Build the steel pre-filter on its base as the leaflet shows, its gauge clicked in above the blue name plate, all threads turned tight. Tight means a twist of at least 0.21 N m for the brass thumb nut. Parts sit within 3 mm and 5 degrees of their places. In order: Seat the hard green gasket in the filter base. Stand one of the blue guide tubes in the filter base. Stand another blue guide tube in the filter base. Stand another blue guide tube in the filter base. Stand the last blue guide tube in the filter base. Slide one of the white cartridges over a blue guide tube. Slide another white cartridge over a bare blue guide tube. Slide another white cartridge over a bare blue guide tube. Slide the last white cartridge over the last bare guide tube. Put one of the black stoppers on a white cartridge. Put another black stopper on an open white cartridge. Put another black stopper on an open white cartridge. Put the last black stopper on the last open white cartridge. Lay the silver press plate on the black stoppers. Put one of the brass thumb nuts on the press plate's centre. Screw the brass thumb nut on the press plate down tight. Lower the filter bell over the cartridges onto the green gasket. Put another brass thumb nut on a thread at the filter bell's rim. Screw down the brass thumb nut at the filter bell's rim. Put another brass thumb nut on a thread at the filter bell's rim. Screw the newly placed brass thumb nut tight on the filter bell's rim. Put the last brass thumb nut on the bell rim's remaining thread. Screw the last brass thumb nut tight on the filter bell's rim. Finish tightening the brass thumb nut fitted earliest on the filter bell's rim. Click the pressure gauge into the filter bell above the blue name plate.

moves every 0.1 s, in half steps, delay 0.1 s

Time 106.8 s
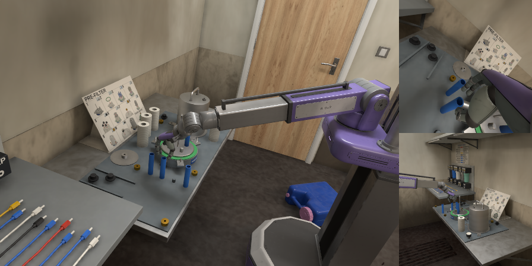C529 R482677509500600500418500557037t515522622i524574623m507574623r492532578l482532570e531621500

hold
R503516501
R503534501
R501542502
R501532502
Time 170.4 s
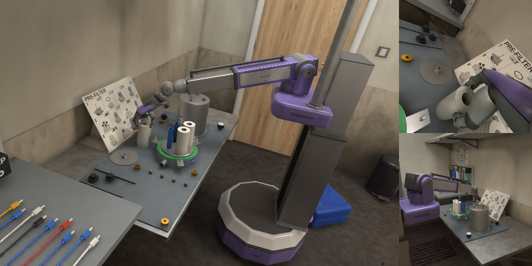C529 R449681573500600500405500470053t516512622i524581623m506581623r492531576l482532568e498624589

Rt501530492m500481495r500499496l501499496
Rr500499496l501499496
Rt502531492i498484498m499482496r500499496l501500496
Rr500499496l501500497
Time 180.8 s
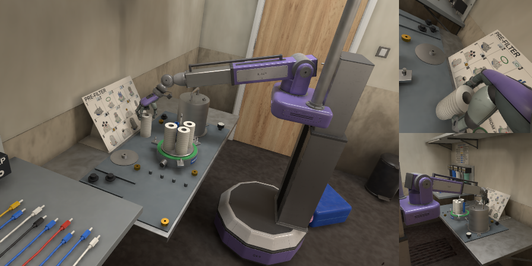C529 R448681600500600500410500457062t515508622i524585623m506586623r491532578l482532570e496624615

Rt500498501i500505500m500495500
Rt500506499i500501500m500496499r500499498l501500499
Rt501520497i499493500m500491498r500499496l501499496
Rt502530493i499485499m499486496l502499496
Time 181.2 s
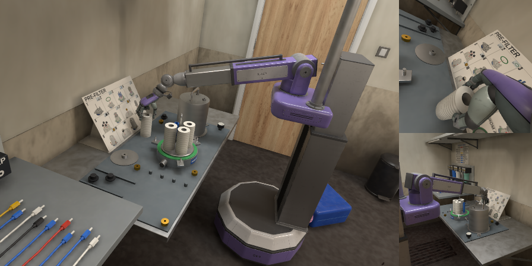C529 R448681600500600500410500457055t515511622i524583623m506580623r492531577l482532570e496624615

Rt502527494i499488499m499484496r500499496l502499496
Rt502530492i499485498m499481495r500499496l502500496
Rr500499496l501499496
Rr500499496l501499496
Rr500499496l500499496
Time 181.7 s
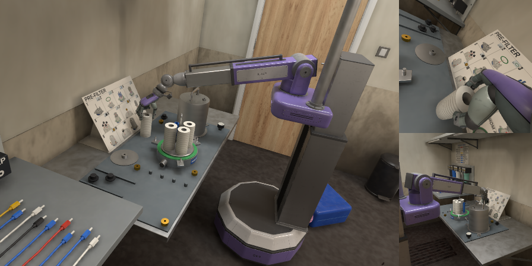C529 R448681600500600500410500457051t516513622i524580623m506580623r492530572l484531563e496624615

hold
Rt501529492m500481495r500499496
Rr500499496l500501498
hold
Rr500500496
hold
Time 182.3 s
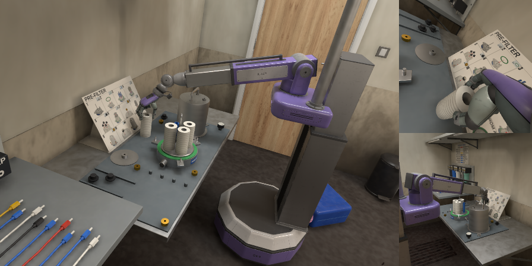C529 R448681600500600500410500457051t515513622i524580623m506580623r492528566l483531557e496624615

hold
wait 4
R507466497
R517434490
R541408473
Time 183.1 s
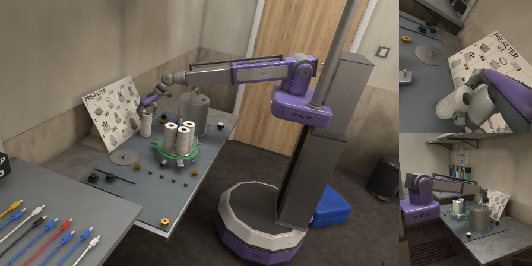C529 R448677599500600500410500457051t515513622i524580623m506580623r492528565l483531557e496623614

R559400456
R574398445502500499500
R577400441
R580402440
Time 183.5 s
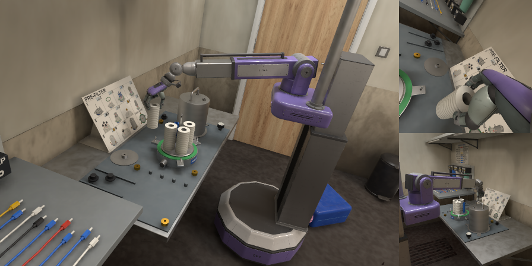C529 R460658590500600501409500458051t515513622i524580623m506580623r492528565l483531557e507606607

R582404439499500498500
R584408438
R585412436501500497500
R585424436
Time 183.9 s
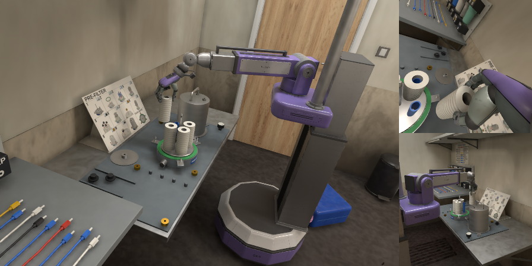C529 R476640578500600501409501458051t515513622i524580623m506580623r492528565l483531557e523591597

R579442441
R559474456
R538504472
R517528488
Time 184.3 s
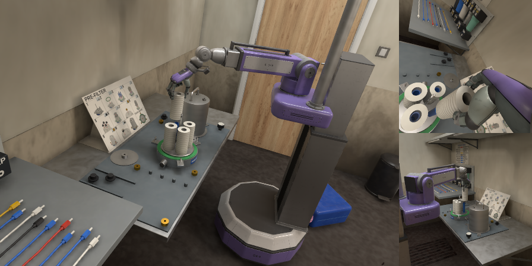C529 R490631567501600502409501458051t515513622i524579623m506580623r492528565l483531557e537581588

R507536497
R503526501
hold
hold
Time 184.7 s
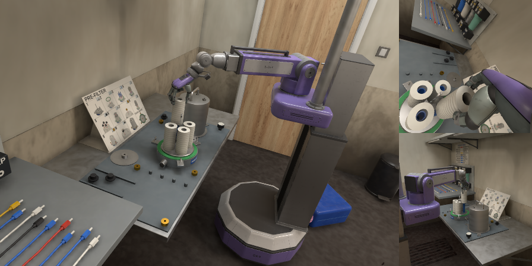C529 R491637566501600502409502458051t515513622i524579623m506580623r492528565l483531557e539586586

hold
R501498502
R500500500502500499500
R500502500
R500504500
R501508502t500530492m500481495r500501498l501500500
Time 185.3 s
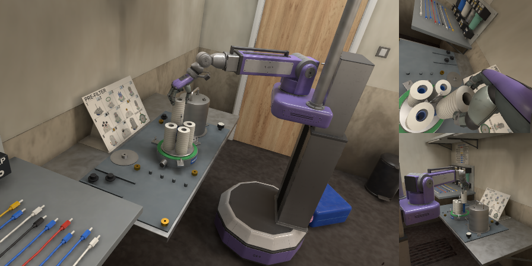C529 R491637566502600502409503458051t515513622i524579623m506580623r492528565l483531557e538586586

R503508501
R503508501
R501508502
R501506502
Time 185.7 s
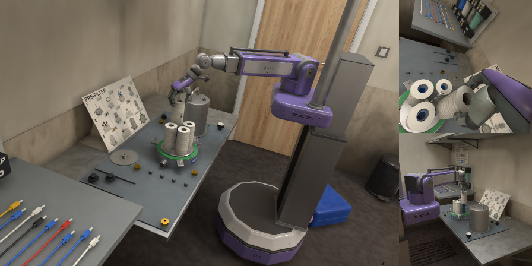C529 R491639566502600502409503458051t514513622i524579623m506580623r492529564l483531556e538588586

hold
hold
hold
R502528504t503529492
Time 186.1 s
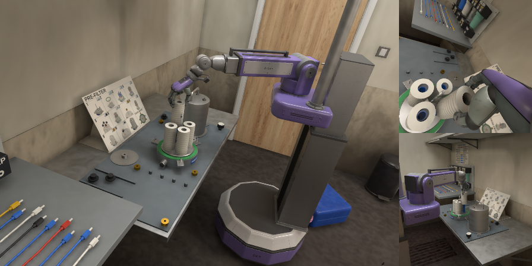C529 R491640566502600502409503458051t514513622i524579623m506580623r492529564l483531556e538589586

R502556504
R501578502
R503580501
R503576501
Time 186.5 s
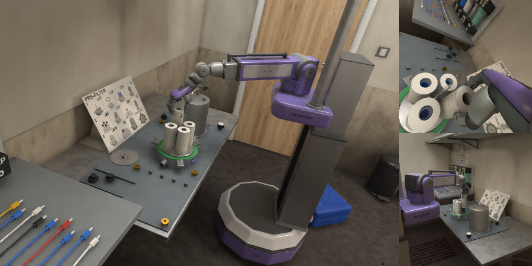C529 R491652566502600502409503458051t515513622i524579623m506580623r492529564l483531556e538596586

R503568501
R503550501
R503532501
hold
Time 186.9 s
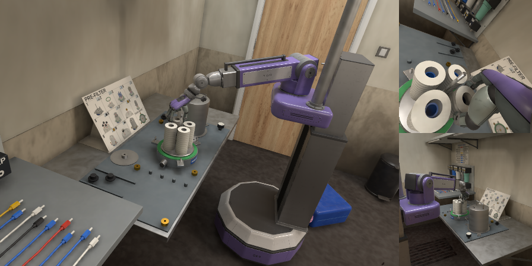C529 R491665566502600502409503458051t515513622i524579623m506580623r492529564l483531556e537608586

hold
R502500504
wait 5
Rt502521495i498490499m500487497
Rt500506499i499497500m500496499r500500499
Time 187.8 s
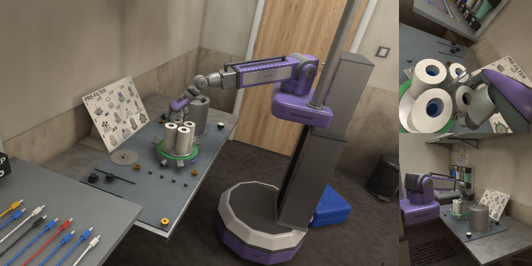C529 R491666566502600502409503458051t515513622i524579623m506580623r492529564l483531556e538609586

Rt500499500i500501500m500501500r500501500
Rr499500500
Rt500499500r499500500
Rt500499500i500501500m500501500r500500499
Rt500497500i500503500m500503500r500500499
Rt500494499i500507500m500507500r500500503l500500504
Rr499501507l499500506
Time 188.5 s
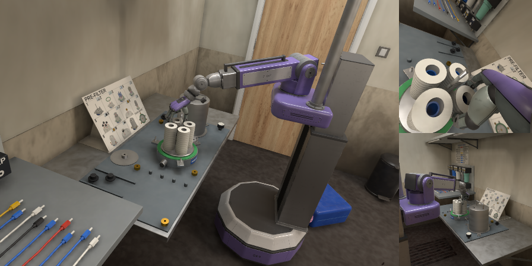C529 R491666566502600502409503458059t515509623i524583623m507584623r492529565l483531556e538609586

Rt500498500m500503500r499501506l499501510
Rl500501506
Rr500501503
Rt500501500r500501503l500501502
Rr500501503l500501502
